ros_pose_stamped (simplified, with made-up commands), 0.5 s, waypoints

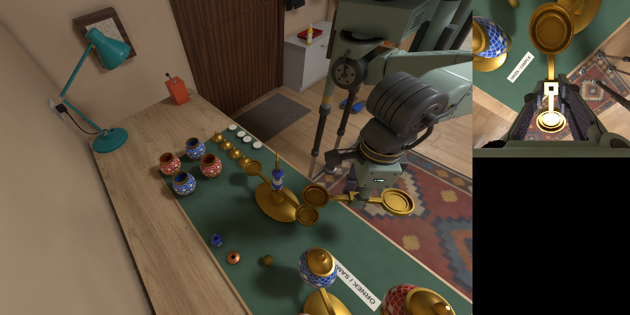R 605 250 208, 0 0 -100, -76 -65 0, 24. Base. Camera 926 312 664, -34 -57 -75, -76 63 -14
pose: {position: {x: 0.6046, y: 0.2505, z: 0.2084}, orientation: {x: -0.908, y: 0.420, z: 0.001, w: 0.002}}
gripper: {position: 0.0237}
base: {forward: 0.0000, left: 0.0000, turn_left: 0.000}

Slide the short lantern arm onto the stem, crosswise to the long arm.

pose: {position: {x: 0.6441, y: 0.1178, z: 0.2898}, orientation: {x: -0.990, y: 0.142, z: 0.001, w: -0.001}}
gripper: {position: 0.0150}
base: {forward: 0.0001, left: 0.0000, turn_left: 0.000}
